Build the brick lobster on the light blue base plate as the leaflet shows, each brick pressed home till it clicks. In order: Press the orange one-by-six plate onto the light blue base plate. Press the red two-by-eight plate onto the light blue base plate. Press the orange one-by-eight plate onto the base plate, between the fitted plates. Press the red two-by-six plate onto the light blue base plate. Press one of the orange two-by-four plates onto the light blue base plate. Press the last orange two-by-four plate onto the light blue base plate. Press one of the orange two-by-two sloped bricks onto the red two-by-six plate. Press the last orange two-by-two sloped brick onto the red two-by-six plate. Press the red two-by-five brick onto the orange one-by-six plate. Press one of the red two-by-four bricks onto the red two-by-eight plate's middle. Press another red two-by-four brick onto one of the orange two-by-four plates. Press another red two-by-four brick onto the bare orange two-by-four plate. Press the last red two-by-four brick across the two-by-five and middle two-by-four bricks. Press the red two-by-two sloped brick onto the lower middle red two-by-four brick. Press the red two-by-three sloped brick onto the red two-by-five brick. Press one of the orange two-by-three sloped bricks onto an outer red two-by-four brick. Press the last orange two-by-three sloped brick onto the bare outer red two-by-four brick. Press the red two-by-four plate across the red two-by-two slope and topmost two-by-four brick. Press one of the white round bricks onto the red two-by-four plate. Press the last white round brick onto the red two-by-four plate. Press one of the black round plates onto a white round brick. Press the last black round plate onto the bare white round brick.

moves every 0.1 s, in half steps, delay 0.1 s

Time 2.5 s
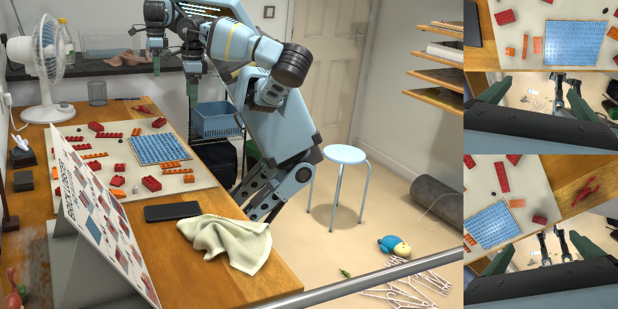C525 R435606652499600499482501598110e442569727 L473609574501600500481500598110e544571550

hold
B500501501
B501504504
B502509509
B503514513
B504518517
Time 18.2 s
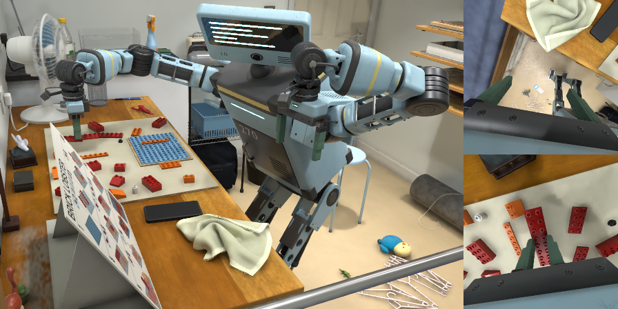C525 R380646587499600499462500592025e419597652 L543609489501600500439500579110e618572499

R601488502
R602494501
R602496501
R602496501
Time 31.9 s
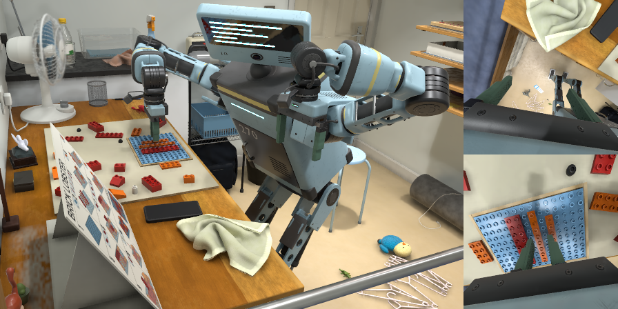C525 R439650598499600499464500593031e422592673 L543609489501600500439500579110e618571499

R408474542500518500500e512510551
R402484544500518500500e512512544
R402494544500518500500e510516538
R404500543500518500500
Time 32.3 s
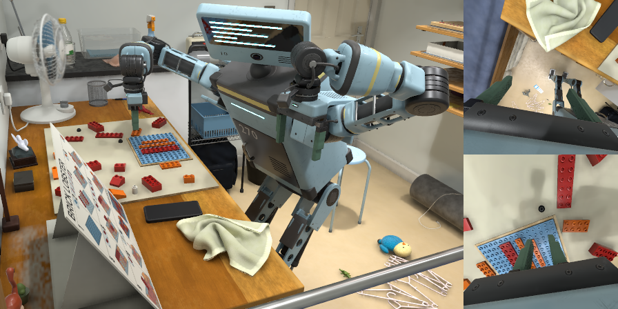C525 R419645607500600499476501597031e425594683 L543609489501600500439500579110e618571499

R405506541501518502500
R413512538501516502500
R432518530500512500500
R453520521500508500500
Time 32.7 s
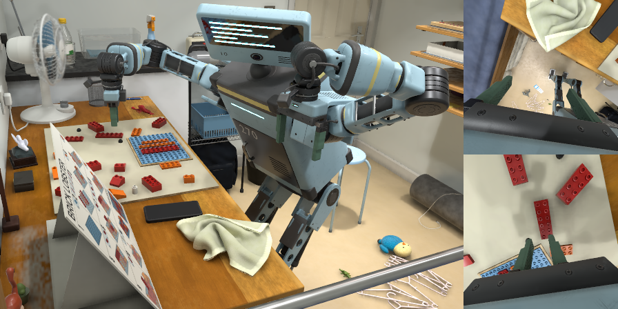C525 R400646616500600499488501599031e426598688 L543609489501600500439500579110e618572499

R475522510501504502500
R491522502501502502500
R499514498
R500504500
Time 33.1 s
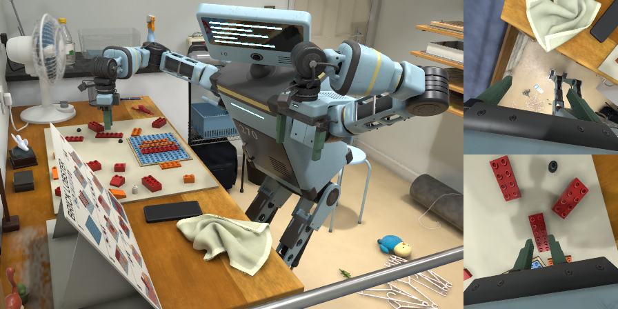C525 R395651618500600499491501600031e425600689 L543609489501600500439500579110e618572499

hold
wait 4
R500518500
R500532497e499502498
R500532500
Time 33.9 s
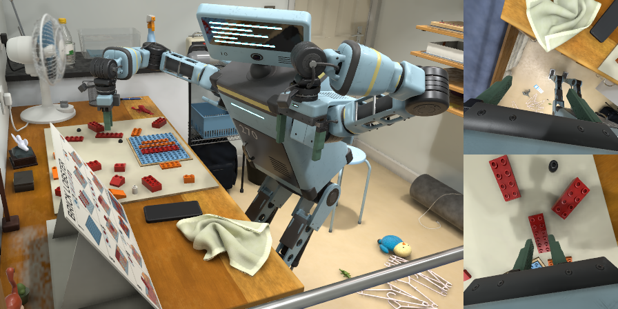C525 R395652618499600499491501600031e425601689 L543609489501600500439500579110e618571499

R500518500
R500512500
R502506499
hold
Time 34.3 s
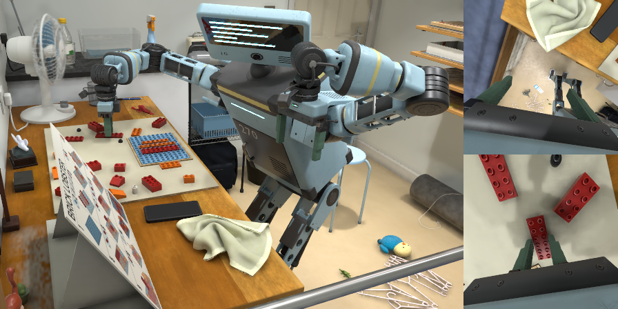C525 R395657618499600499491501600031e425602689 L543609489501600500439500579110e618571499

hold
R498500501500500500469
hold
R500500500
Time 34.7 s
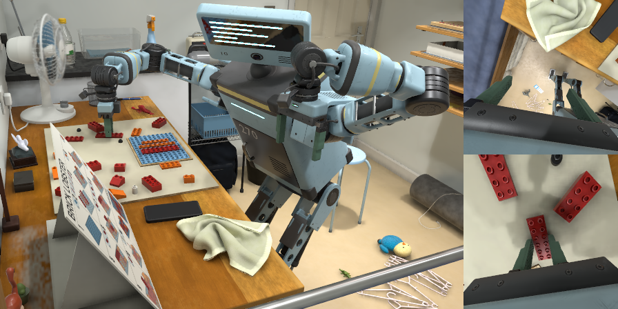C525 R395657618499600499491501600025e425602689 L543609489501600500439500579110e618571499

hold
hold
hold
R503476500
R509450498500498500500
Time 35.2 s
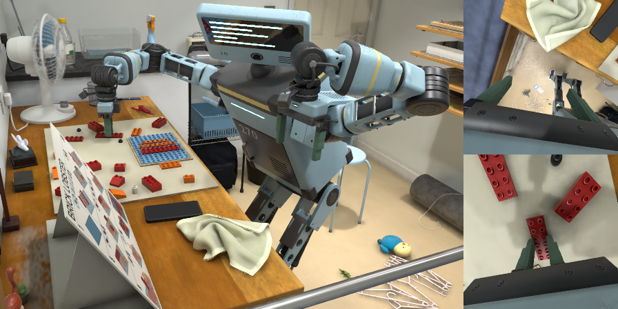C525 R395657618500600499491501600025e425602689 L543609489501600500439500579110e618571499

R529432498498494501500
R553432499500488500500
R577444501500482500500
R591462500502478499500e512482516
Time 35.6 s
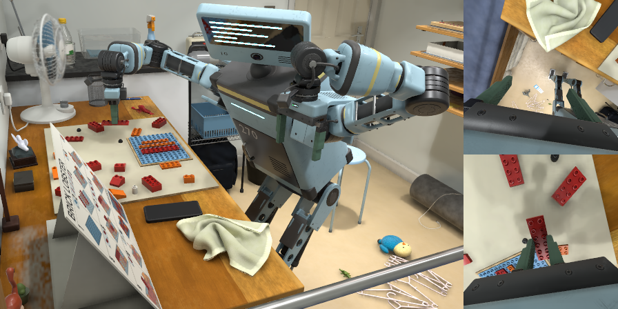C525 R404643618499600499485501599025e426599691 L543609489501600500439500579110e618571499

R598484499502476499500
R601504499502476499500
R591526500500480497500e499518508
R576540499499484498500
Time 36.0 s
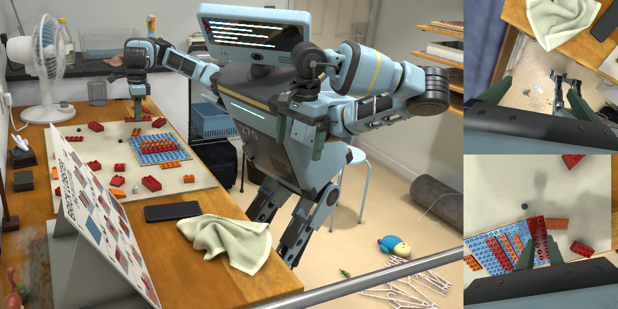C525 R425641618498600499468500595025e428597694 L543609489501600500439500579110e618571499

R548546500499488498500
R523544500
R507536499
R503526500
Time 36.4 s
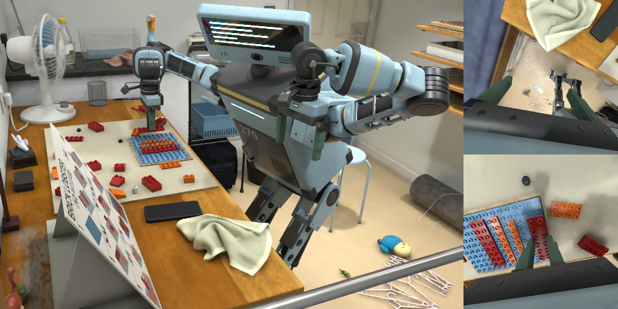C525 R434650617499600499461501592025e428601694 L543609489501600500439500579110e618572499

R500514500
hold
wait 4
R500502500
R500506500
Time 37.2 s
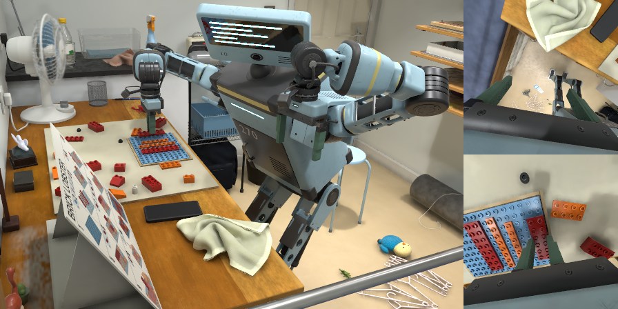C525 R434653617499600499462501592025e428602695 L543609489501600500439500579110e618572499

R500508500
R500506500
R500506500
R500508500
